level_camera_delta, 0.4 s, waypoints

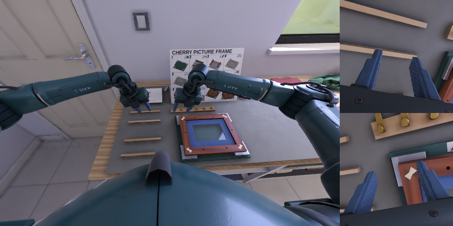R 57 406 393, -21 97 13, 98 20 6, 58. L -126 401 388, 23 96 18, 97 -24 8, 41. Base. Head -4 48. Camera 1321, 0 74 67, 100 0 0

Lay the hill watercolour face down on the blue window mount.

R388507620515502499500 L401511618514498501500 B500500500
